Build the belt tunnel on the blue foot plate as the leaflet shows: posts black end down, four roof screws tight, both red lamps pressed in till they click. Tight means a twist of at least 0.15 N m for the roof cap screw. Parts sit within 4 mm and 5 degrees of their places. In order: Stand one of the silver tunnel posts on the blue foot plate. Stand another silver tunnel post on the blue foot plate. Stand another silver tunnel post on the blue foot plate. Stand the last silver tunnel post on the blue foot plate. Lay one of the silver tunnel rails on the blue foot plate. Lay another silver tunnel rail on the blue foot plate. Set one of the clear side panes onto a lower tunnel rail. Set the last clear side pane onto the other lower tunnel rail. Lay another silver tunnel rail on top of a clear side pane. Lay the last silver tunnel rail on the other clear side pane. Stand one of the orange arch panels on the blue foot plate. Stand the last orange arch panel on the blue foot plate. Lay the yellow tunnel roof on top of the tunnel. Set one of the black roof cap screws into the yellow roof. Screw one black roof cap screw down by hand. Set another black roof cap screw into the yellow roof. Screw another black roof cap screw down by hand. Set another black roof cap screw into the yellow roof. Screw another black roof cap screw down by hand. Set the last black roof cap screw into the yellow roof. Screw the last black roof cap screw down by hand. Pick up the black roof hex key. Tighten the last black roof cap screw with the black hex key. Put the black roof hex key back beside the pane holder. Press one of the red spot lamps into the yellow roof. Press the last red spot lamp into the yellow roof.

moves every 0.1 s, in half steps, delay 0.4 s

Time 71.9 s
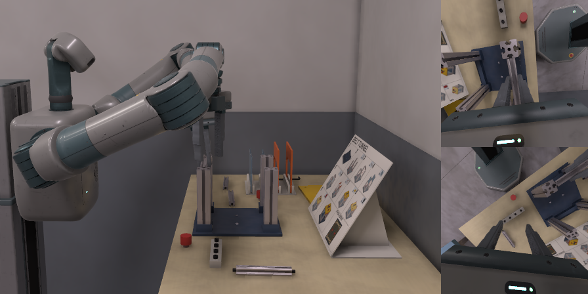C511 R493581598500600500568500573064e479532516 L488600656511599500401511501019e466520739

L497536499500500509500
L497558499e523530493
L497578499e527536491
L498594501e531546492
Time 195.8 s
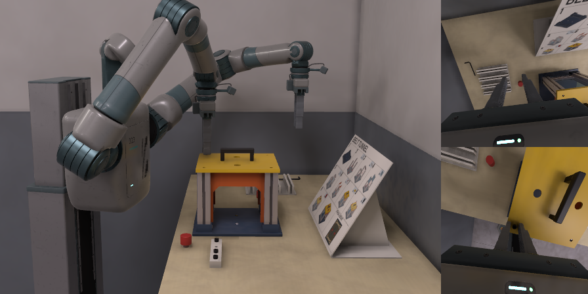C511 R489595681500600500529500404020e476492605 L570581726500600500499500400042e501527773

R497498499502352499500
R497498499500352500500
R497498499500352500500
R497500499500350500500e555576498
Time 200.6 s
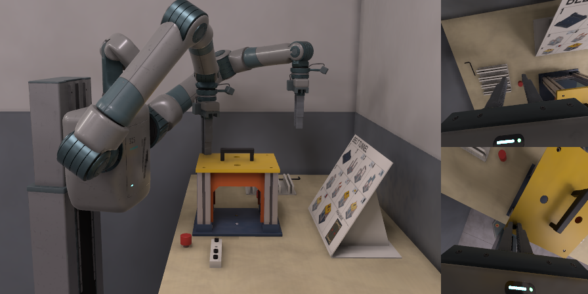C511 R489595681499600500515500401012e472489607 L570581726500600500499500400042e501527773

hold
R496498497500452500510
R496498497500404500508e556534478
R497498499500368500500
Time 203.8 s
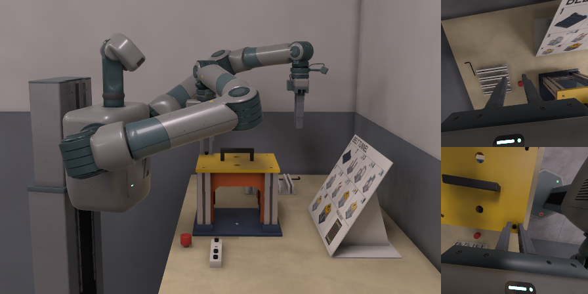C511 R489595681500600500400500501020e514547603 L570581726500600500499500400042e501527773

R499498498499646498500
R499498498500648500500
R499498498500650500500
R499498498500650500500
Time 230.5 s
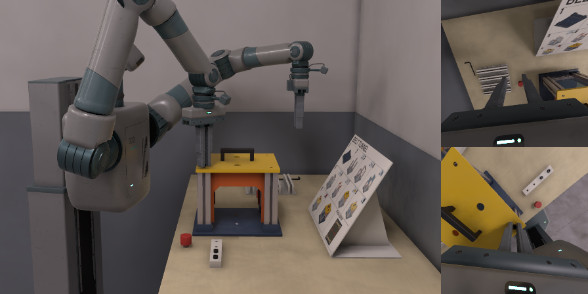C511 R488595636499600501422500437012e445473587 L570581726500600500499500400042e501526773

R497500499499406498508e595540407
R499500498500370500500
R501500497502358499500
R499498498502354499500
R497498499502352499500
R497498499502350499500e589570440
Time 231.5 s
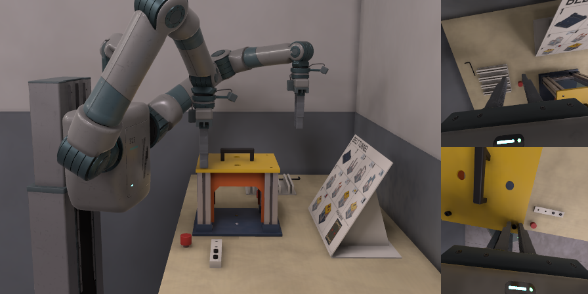C511 R488595636500600500526500403020e471488563 L570581726500600500499500400042e501526773

R497498499502350499500e568580471
R497498499500350500500
R497500499500350500500e562580486
R497500499500350500500
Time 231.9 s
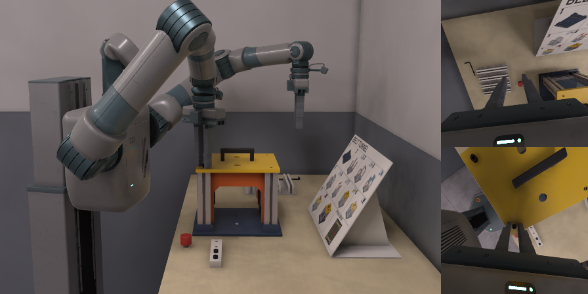C511 R488595636500600500585500447020e481497558 L570581726500600500499500400042e501526773

R499500498500350500500e555580494
R499498498500350500500
R497498499500352500500
R497498499500358500500e545574505
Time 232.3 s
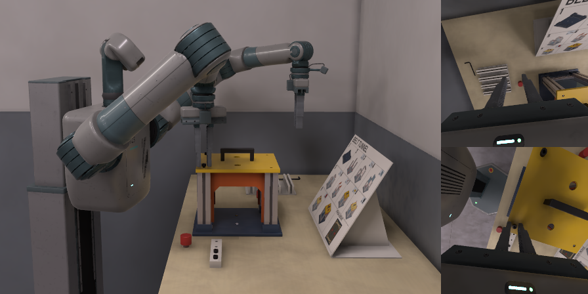C511 R488595636500600500592500540020e494513553 L570581726500600500499500400042e501527773

R497500499500366500500e532556507
R497500499499366498500e526548508
R497498499499362498500
R496498497500356500500e532566516
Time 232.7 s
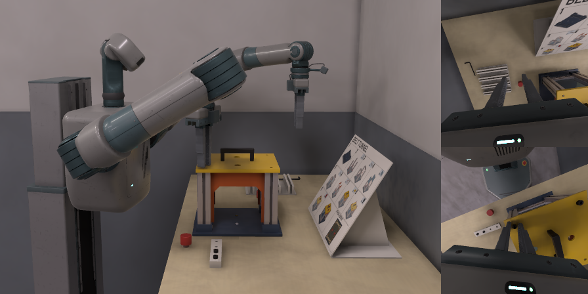C511 R488595636500600501530499595020e502526552 L570581726500600500499500400042e501526773

R498498496500352500500
R499500498500350500500
R497500499499350498500e534576524
R497500499499376498500
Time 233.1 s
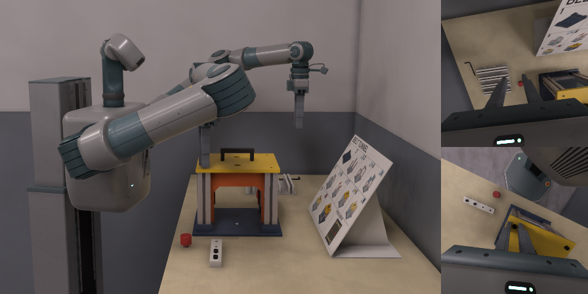C511 R488595636500600500455500589020e507535554 L570581726500600500499500400042e501527773

R497498499499422498500
hold
R496498497500488500500
hold
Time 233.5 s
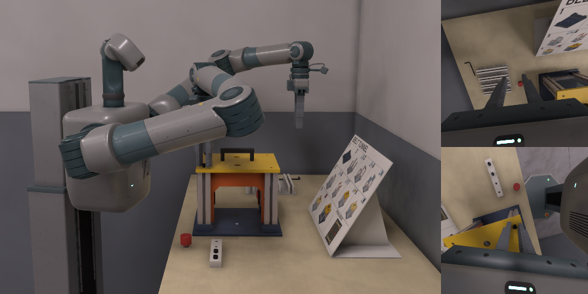C511 R488595636500600500403500525020e512547557 L570581726500600500499500400042e501526773

hold
R497500499
hold
hold
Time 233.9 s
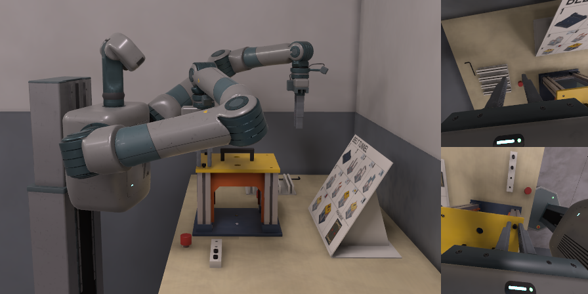C511 R488595636500600500400500501020e513549558 L570581726500600500499500400042e501526773

hold
R497500499
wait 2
R497500499500548500480e490476489
R497500499500596500500
R497498499500632500500
R497498499500644500500e470430479
R497498499500648500500
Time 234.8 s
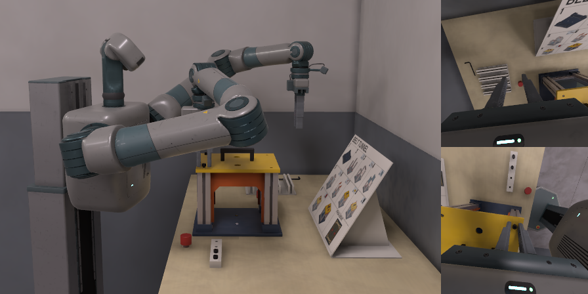C511 R488595636500600500400500501020e513548558 L570581726500600500499500400042e501526773

R497498499500650500500e463424482
R497498499500650500500
R497498499500650500500e459426489
R497498499500650500500
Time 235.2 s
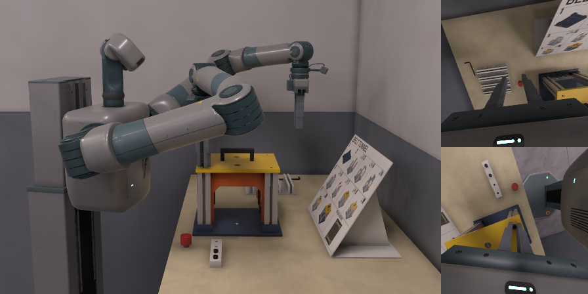C511 R488595636500600500425500567012e508537555 L570581726500600500499500400042e501526773

R497498499500652500500e455426495
R497498499500652500500
R497498499500650500500e448424503
R497498499500650500500
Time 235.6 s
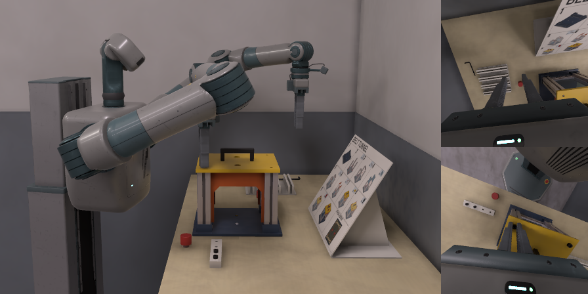C511 R488596636500600500502500600012e501525553 L570581726500600500499500400042e501527773

R497498499500650500500e442424513
R497498499500650500500
R497498499500650500500e438424523
R499498498499650498500
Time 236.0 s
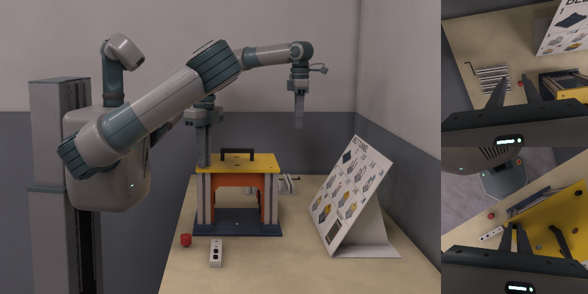C511 R488596636499600500577500564012e493512553 L570581726500600500499500400042e501527773

R499498498499650498500e429424537
R499498498499650498500
R499498498500650500500e422428551
R499498498500650500500
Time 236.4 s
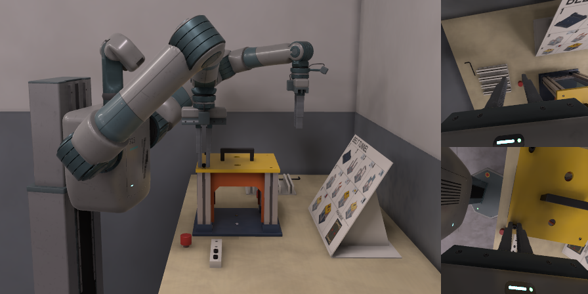C511 R488596636499600500599501483012e483499557 L570581726500600500499500400042e501526773

R499498498499650498500
R499498498497650499500
R499498498497650499500
R499498498499650498500e415452586
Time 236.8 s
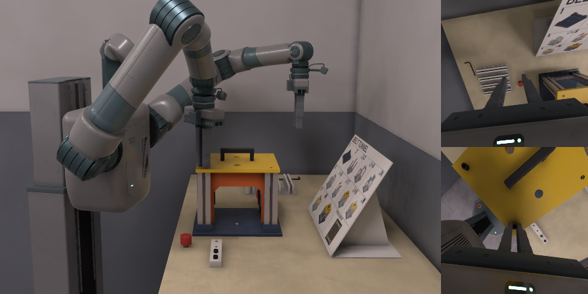C511 R488596636499600500552501414012e470487564 L570581726500600500499500400042e501526773

R499498498499642498500
R499498498499602498500
R499498498499556498500
hold
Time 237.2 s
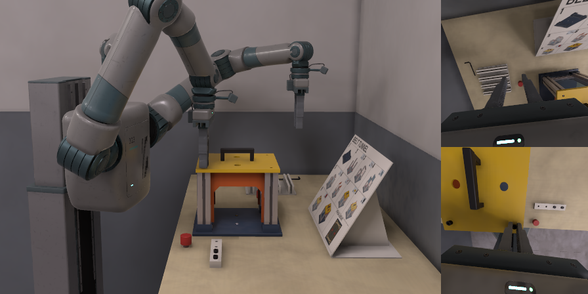C511 R488596636499600500469500405012e456478576 L570581726500600500499500400042e501526773

R499498498500506500500
hold
hold
R497498499500452500510e546520458
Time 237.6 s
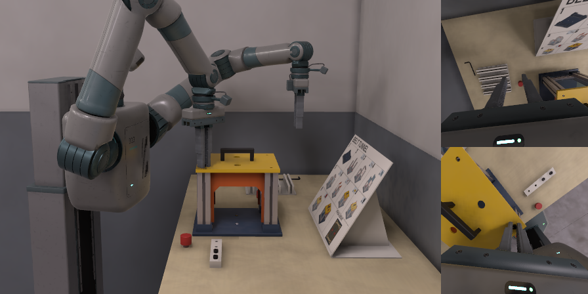C511 R488596636500600500424500435012e449474583 L570581726500600500499500400042e501526773

R497498499500404500508
R499498498500366500500
R501498497502354499500
R499498498502352499500
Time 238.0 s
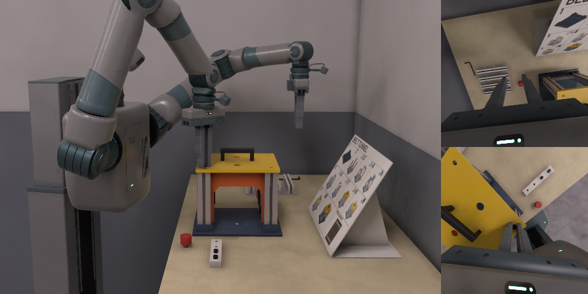C511 R488596636500600500423500436012e450475582 L570581726500600500499500400042e501526773

R497498499502352499500
R497500499502352499500
R497500499500350500500e584576448
R499500498500350500500
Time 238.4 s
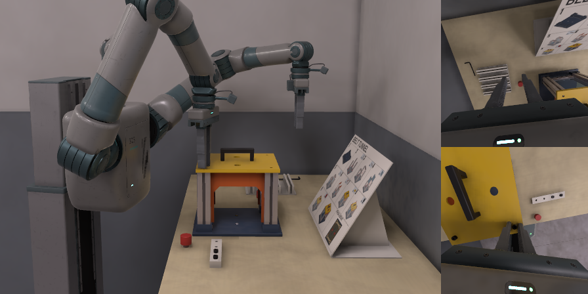C511 R488596636499600500486500401020e465483568 L570581725500600500499500400042e501526773

R497498499500350500500e576578464
R497498499500352500500
R497498499502352499500e567578474
R499500498500350500500
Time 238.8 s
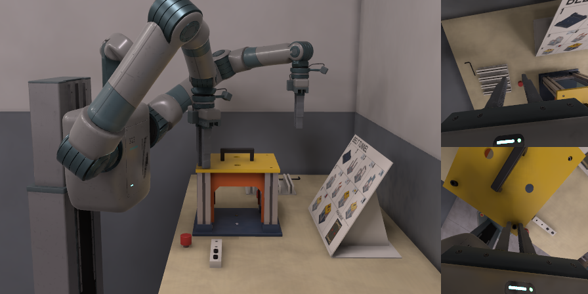C511 R488596636500600500565500424020e479495559 L570581726500600500499500400042e501527773

R499500498500350500500e561580484
R497500499500350500500
R497500499500350500500e553580495
R497500499500350500500
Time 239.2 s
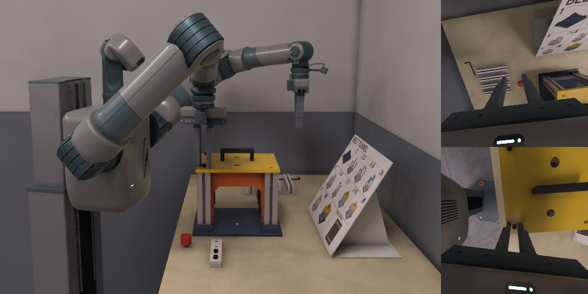C511 R488595636500600500600500500020e490508554 L570581726500600500499500400042e501526773

R497500499500352500500e547578502
R497498499500358500500
R497498499500366500500e531554505
R496498497500366500500e528552507
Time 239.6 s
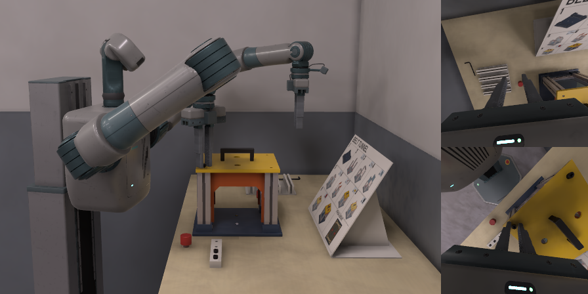C511 R488596636500600500565500576020e499521553 L570581726500600500499500400042e501527773

R496500497500362500500
R497500499500356500500e534570515
R499500498499352498500
R499498498499350498500e531570523
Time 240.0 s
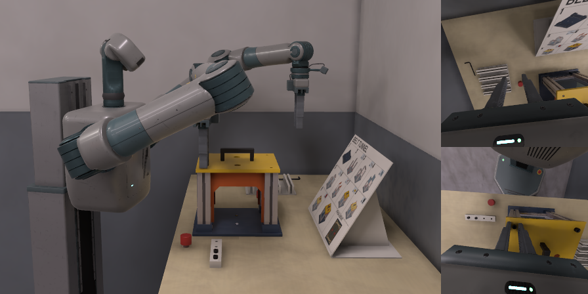C511 R488596637500600501500499600020e504529553 L570581726500600500499500400042e501526773

R497498499499350498500
R497500499500380500500
R497500499500426500500
hold
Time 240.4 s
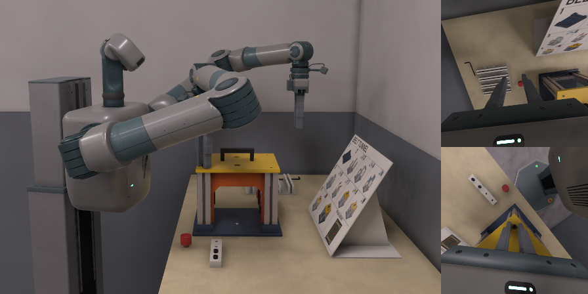C511 R488596636500600500421499561020e510542556 L570581726500600500499500400042e501526773

hold
hold
hold
R497500499500548500480e490474489
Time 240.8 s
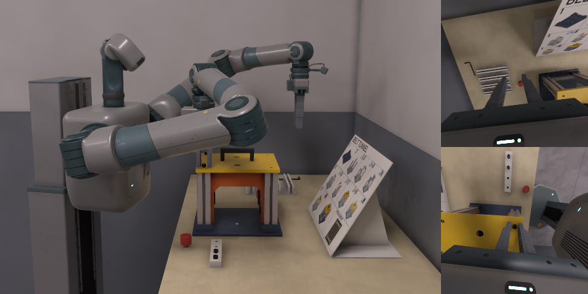C511 R488596636499600500400499503020e513550559 L570581726500600500499500400042e501526773

R497500499500596500500
R496498497500632500500
R498498496500644500500e469430477
R499498498500648500500
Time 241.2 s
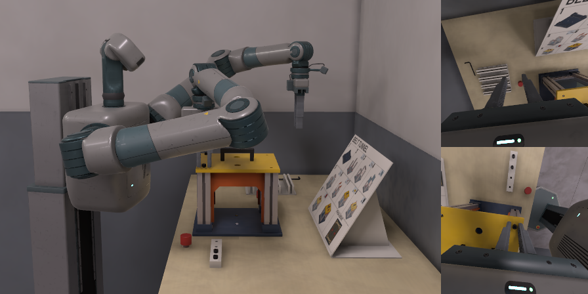C511 R488596636500600500400500502019e513549559 L570581726500600500499500400042e501526773

R497498499500650500500e463424482
R497498499500650500500
R497498499500650500500e460426490
R497498499500650500500
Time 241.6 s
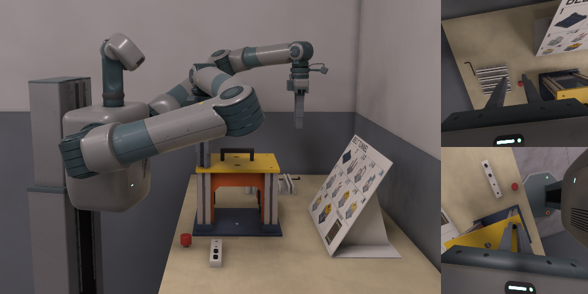C511 R488596636500600500426500567012e508538555 L570581726500600500499500400042e501526773

R497498499500650500500e455426495
R497498499500650500500
R497498499500650500500e450424502
R497498499500650500500
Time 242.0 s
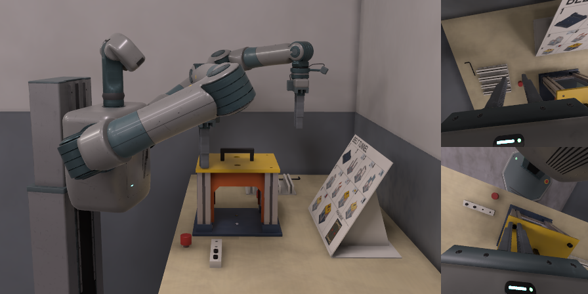C511 R488596636500600500502500600012e502525553 L570581726500600500499500400042e501526773

R497498499500652500500e443422512
R497498499500650500500
R497498499500650500500e438424523
R497498499500650500500
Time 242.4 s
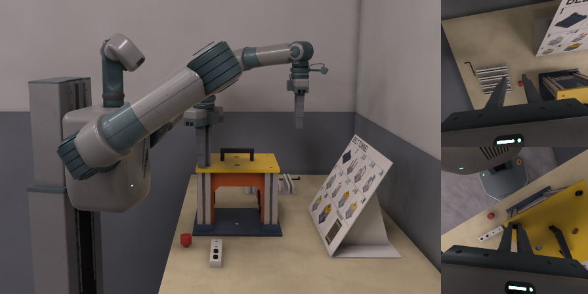C511 R488596636500600500577500564012e494513553 L570581726500600500499500400042e501527773

R499498498499650498500
R499498498499650498500e427426542
R499498498499650498500
R499498498499650498500e419428557
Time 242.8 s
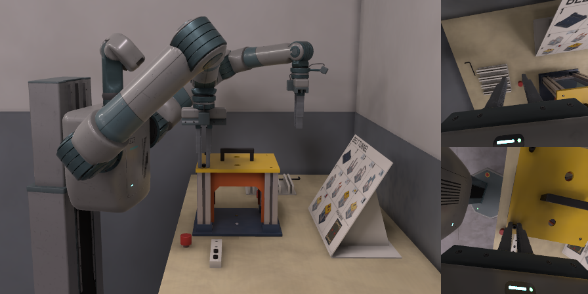C511 R488596636499600500599501483012e484500556 L570581726500600500499500400042e501526773

R499498498500650500500
R499498498500650500500e415438572
R499498498498650501500
R499498498497650499500
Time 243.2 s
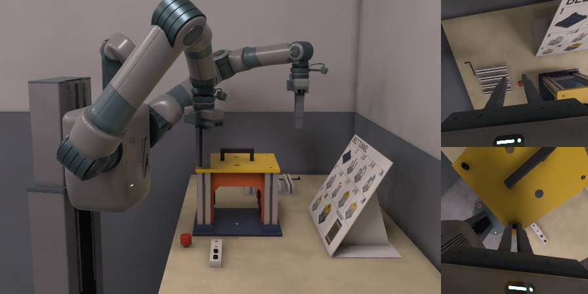C511 R488596636499600500552501414012e471488563 L570581726500600500499500400042e501526773

R499498498497642499500
R499498498499602498500
R499498498499556498500
hold
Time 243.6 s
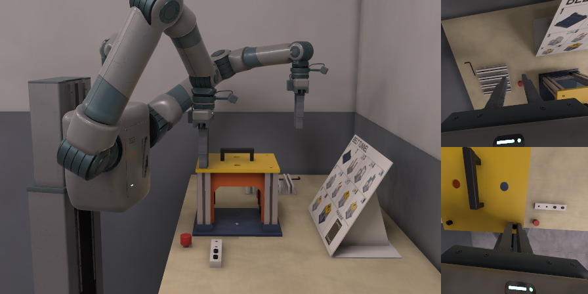C511 R488596636499600501469500405012e457478575 L570581726500600500499500400042e501526773

hold
hold
hold
R499498498500452500510e550522456
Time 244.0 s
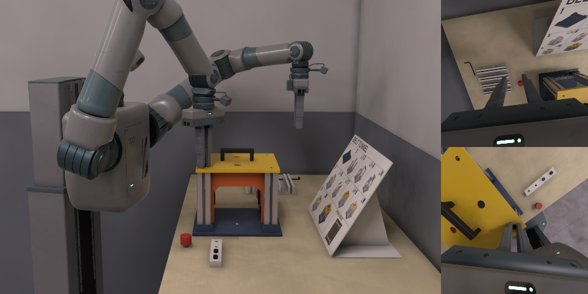C511 R488596636500600500425500434012e450475582 L570581726500600500499500400042e501526773

R499498498500404500508
R499498498500368500500
R500500496502356499500
R497500499502352499500
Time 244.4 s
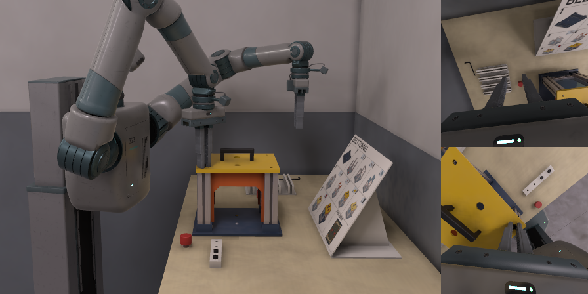C511 R488596636500600500424500435012e451475582 L570581726500600500499500400042e501526773

R497498499502352499500
R497498499502350499500
R499500498500350500500e583576451
R499500498500350500500
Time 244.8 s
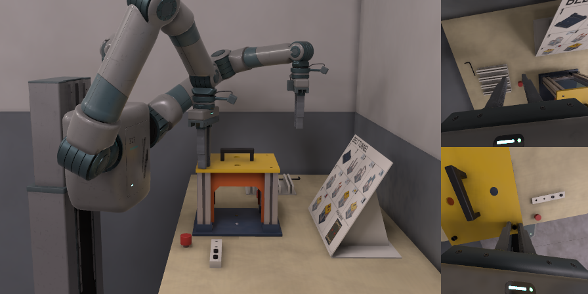C511 R488596636499600500485500401020e466484568 L570581725500600500499500400042e501526773

R497500499500352500500
R497498499502352499500e570580471
R497498499500350500500
R497498499500350500500e564580480
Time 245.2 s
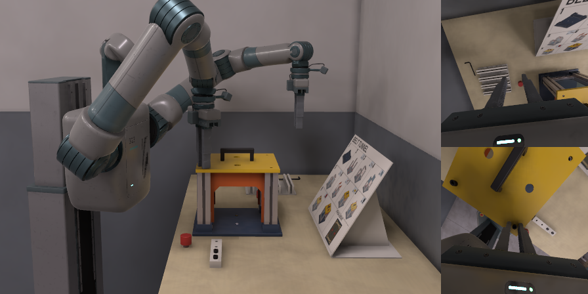C511 R488596636500600500565500424020e479496559 L570581726500600500499500400042e501527773

R497500499500350500500
R499500498500350500500e557580490
R497500499500350500500
R497500499500350500500e549578501
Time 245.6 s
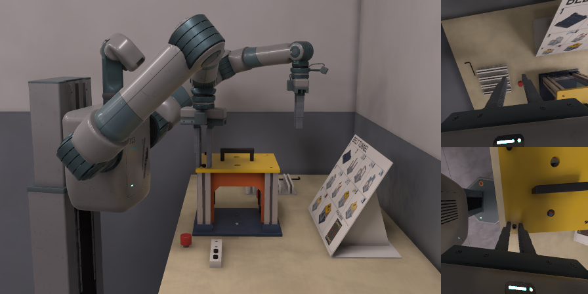C511 R488596636500600500600500500020e491509554 L570581726500600500499500400042e501526773

R497500499500352500500
R497500499500358500500e538566504
R499498498500366500500e529554506
R497498499500366500500
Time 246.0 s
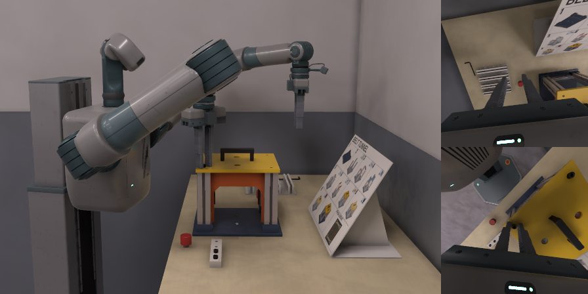C511 R488596636500600500565500576020e500522553 L570581726500600500499500400042e501526773

R496498497500362500500e530562512
R497500499500356500500
R499500498499352498500e532570520
R497500499499350498500
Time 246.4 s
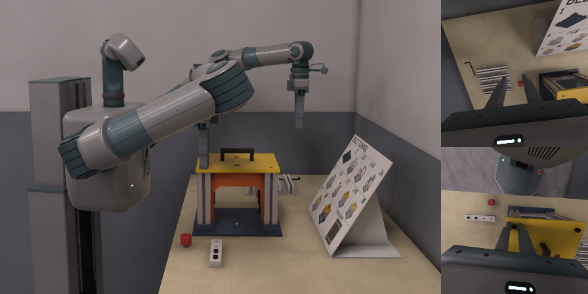C511 R488596637500600501500499600020e504529553 L570581726500600500499500400042e501526773

R496498497499350498500e529572524
R497500499500380500500
R497500499500426500500
hold
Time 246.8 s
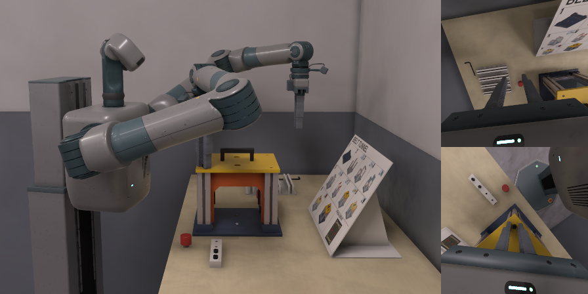C511 R488596636500600500421499561020e511543556 L570581726500600500499500400042e501526773

hold
hold
hold
R497498499500548500480e490474489
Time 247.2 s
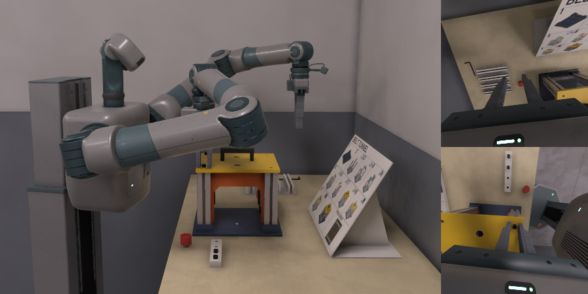C511 R488596636500600500400500503020e513551559 L570581726500600500499500400042e501526773

R497498499500596500500
R498498496500632500500
R498498496500644500500e471432476
R498498496500648500500
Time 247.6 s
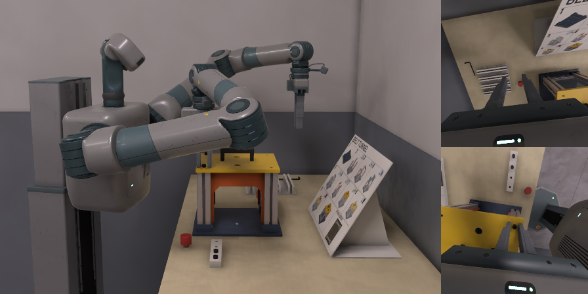C511 R488596637500600500400500502018e513550559 L570581726500600500499500400042e501526773

R496498497500650500500e464426482
R496498497500652500500
R496500497500652500500e460426490
R497500499500650500500
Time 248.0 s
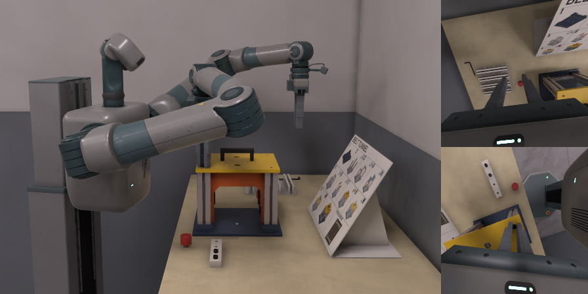C511 R488596637500600500425500567012e509539555 L570581726500600500499500400042e501526773

R497500499500650500500e458426496
R497500499500650500500
R497500499500650500500e452426501
R497500499500650500500
